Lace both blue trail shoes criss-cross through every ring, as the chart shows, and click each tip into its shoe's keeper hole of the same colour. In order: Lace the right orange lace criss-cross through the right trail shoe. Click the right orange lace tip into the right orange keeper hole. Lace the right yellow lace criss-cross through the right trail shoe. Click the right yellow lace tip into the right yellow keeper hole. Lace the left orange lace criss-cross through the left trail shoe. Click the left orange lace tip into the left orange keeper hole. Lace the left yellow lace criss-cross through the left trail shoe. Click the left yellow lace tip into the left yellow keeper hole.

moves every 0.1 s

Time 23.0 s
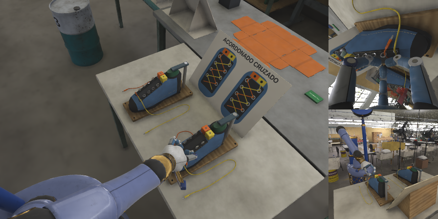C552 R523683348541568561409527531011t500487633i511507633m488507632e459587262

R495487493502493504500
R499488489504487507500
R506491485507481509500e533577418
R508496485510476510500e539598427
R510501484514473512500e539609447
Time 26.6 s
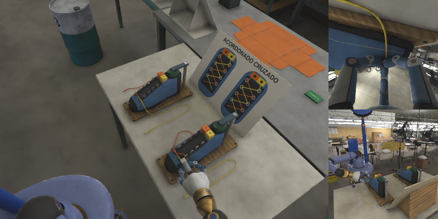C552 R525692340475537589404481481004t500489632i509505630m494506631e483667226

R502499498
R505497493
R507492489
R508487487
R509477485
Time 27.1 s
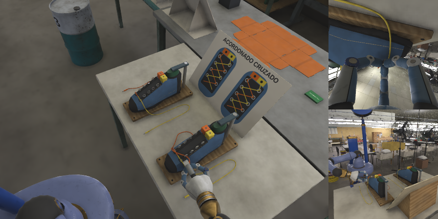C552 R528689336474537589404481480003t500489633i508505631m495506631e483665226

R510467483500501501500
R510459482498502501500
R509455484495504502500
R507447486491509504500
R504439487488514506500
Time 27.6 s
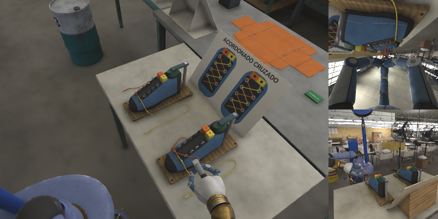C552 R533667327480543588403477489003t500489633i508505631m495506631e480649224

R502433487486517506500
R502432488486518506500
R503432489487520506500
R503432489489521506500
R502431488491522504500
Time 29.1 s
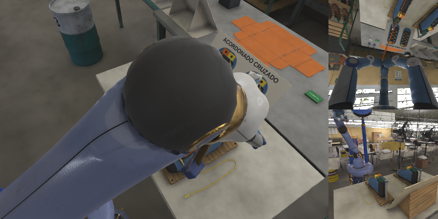C552 R537571309549572549456472585001t500491632i508505631m495504630e451583263

Rm503497498
Rt500504498
Rt500502499i498499499m500499500
Ri498498498m501499499
Rm500499500
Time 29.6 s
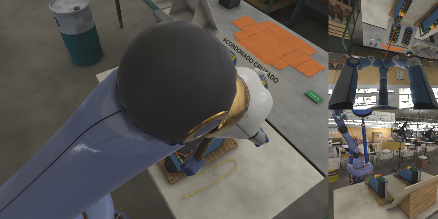C552 R538570309549572548457472586001t500491632i508505632m494504630e452583264

Ri498499499
hold
hold
Rt500502499i497498498m501499500
hold
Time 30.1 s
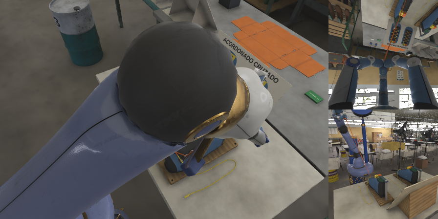C552 R538570309549572549457472586001t500491632i508505632m494504631e452583264

Ri498498498
Rt500503498
hold
hold
R505511503498500501500
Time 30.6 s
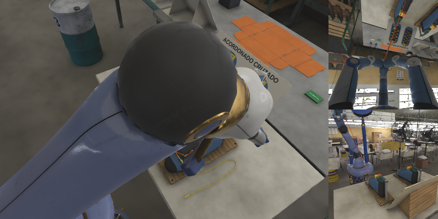C552 R538570309549572549457472586001t500491632i508505632m494503631e452583264

R510524507496500503500
R517539513494499505500i498498499
R520550516492498507500t500503498i497498498m502499499
R523557518490498507500t500499500i501500501m502499501e523511504
R524558518490499507500t500502499i498499499m501499500e527513507
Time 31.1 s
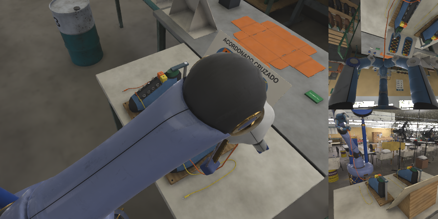C552 R546591315541582540458478588001t500491633i509505632m495503631e458586264

R525559519490499508500t500504497i496497497m503498497e530514510
R525560520490498508500t500506496i493496495m505497495e533515513
R525560520490498508500e534519516
R524560519490498507500e535522519
R525560519490498507500
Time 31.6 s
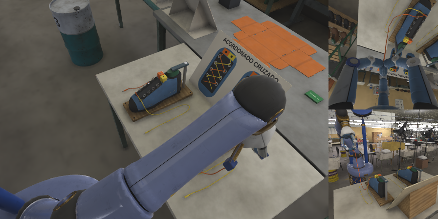C552 R559623325527593526457488589000t500491632i508505632m495503631e476595272

R525560519490498508500
R525560520490499508500
R523561519490499507500
R517562514491498507500
R509563506492498506500
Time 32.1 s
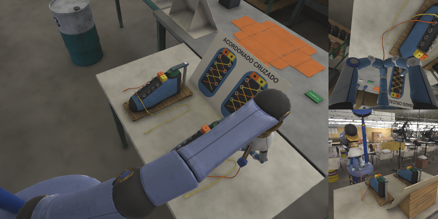C552 R570655333512599510455496589000t500491632i508505632m495503631e493613288

R498559497495499504500e509514488
R487555488497500502500e501501470
R478549482e493491461
R473546479e489488461
R470545477e488489464
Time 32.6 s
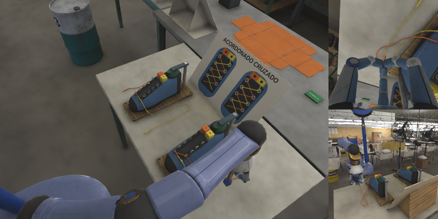C552 R563683327509600505454500589000t500491632i508505632m495503631e493613275

R470544477e489493469
R470544478e491496474
R472542478e493498478
R475533481e494498483
R478524485
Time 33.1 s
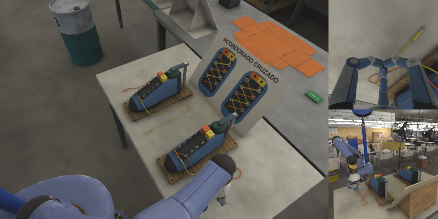C552 R549705316509599505454500589000t500491632i508505632m495503631e488611262

R479516487
R480511488
R481508489
R483507490
R490504494
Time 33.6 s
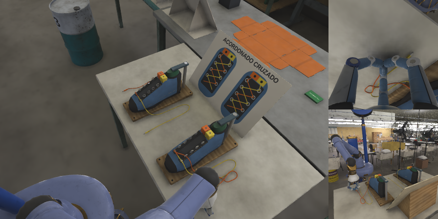C552 R539711310509599505454499589000t500491632i508505632m495503630e483607258

R496502498m505497497
Rt500504498i496497497m503498499
Ri495496496
Rt500505497m504497498
Rt500506496i494495494m505497497
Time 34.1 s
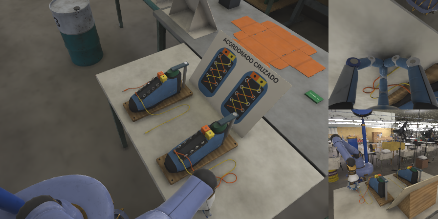C552 R538712310509600505454499589000t500491632i509505633m495503630e483607257

hold
Rt500503498i496497497m503498499
Rt500501500i499500500m501500500
Rt500499500i501500500m499500500
Rt500498500i502501500m498501500
Rt500497500i503501500m496502500
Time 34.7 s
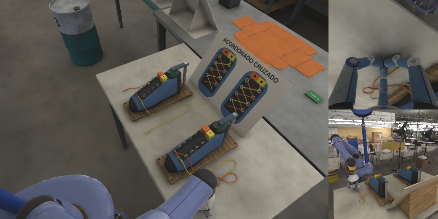C552 R538712310508600505454499589003t500490633i510506633m494504631e483607257

Rt500495500i504502500m494503501
Rm494503502
Rt500497500
hold
hold
R500496500499500501500
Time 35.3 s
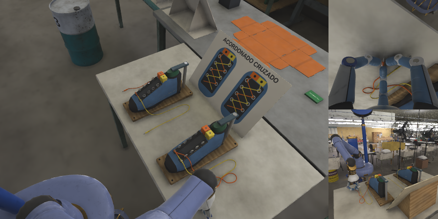C552 R538712310508600505454499589014t500485633i513507633m488507632e483607257

R500490500499499502500
R503487503498499504500
R510491508496500507500
R513496511496501507500
hold
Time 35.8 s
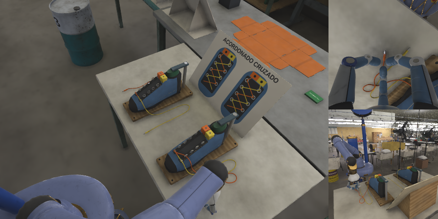C552 R541708312500600500454500589014t500485633i513508633m488507632e487609261

R502499502499500501500
hold
hold
R499502500500493500500
R498505501500485500500e503507495
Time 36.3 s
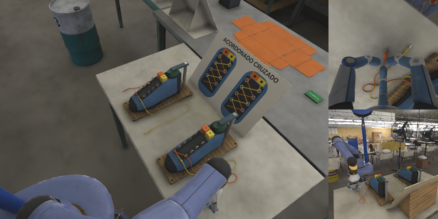C552 R541708313499600499451500587014t500485633i513508633m488507632e488610262

R498507503500479500500e504509493
R498508504501476500500
R498509503501481500500
R498510502500488500500
R499506501
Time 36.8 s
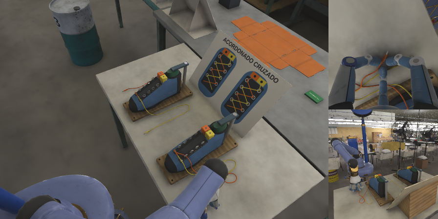C552 R540712314499600500425499566014t500485633i513508633m488507632e490615260

hold
hold
R500500500
R500501500
R500503500
R500503500
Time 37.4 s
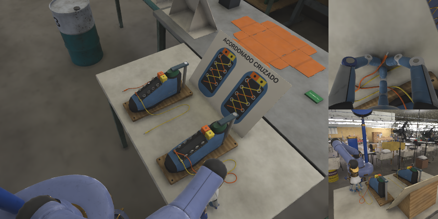C552 R540713314499600499425500566014t500485632i513507633m488507632e491615260

R500500500m499500500
hold
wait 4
R499499499501499499500
R499498499
hold
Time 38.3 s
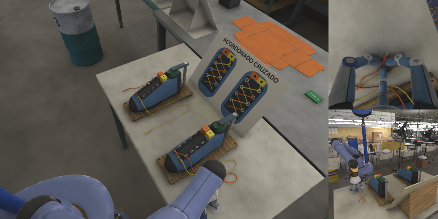C552 R540713314500600500424500565014t500485633i513507633m487507632e490615260

R500500500
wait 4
R500501500
R500502500
R500502500
R500500500
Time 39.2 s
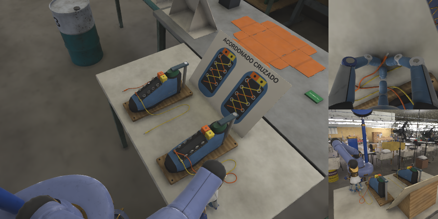C552 R540713314500600500424500565014t500485633i513507633m487507632e490615260

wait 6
Rt500503500i497499500m502499500
Rt500505500i496498500m504498500
Rt500505500i496498500
Rt500505500i496497500m504498500
Rt500499500i496497500m504498500
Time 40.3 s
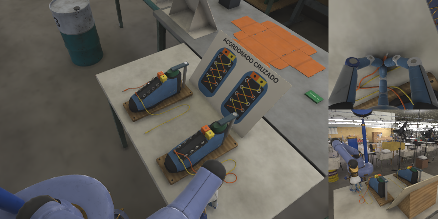C552 R540713314500600500424500565006t500490633i510506633m490506633e490615260

R500501500t500499500i500500499m504497500
Ri501500499m505497499
Rm505497500
Rm504497500
Rm504497500
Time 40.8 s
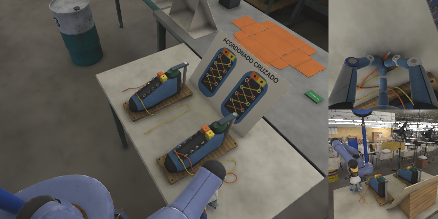C552 R540713314500600500424500565003t500489633i510505632m496503633e490615260

Ri499500499m501499499
Rt500503498i496498498m504498497
Rt500505497i493497496m506497495
Rt500506496i493496495m507496494
hold
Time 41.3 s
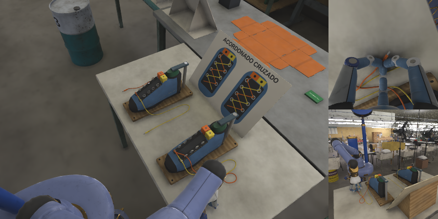C552 R540713314500600500424500565000t500489632i508505631m496502632e490615260

Rt500504498i496498498m506497496
Ri497498498m505497497
hold
Ri496498497m506497496
R499499500t500505497i495497497m506496495
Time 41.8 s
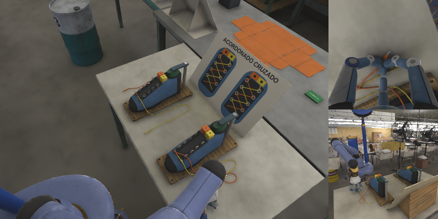C552 R540713314500600500424500565000t500489632i508505632m496502633e490615260

R499494500
R500488500t500504498i497498498m505497496
R500481500t500502499i499499499m503498498
R500478500
R500485500
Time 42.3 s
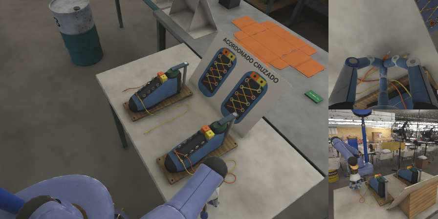C552 R539706314500600500424500565001t500489633i508505632m496503633e487611259

R500494500
hold
hold
R499491502500508498500
R498481504500518495500
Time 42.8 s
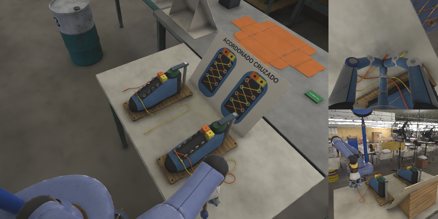C552 R539704314501600500427500568001t500489633i508505632m496503633e486609260

R496470507501528493500
R495463509503534492500e473468510
R494461511505537491500e468467513
R492463513506538490500t500503498i497498498m504497497e465467518
R491466518507538489500e463468522
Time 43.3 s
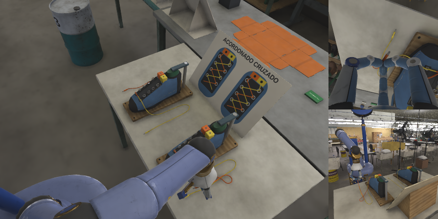C552 R537686319517599501478503598001t500489633i508505632m496503633e471593267

R489470521509537488500m505497497
R488474524511536487500
R487476526513536486500
R486477528515535486500t500504498i496498498
R486478528516534486500
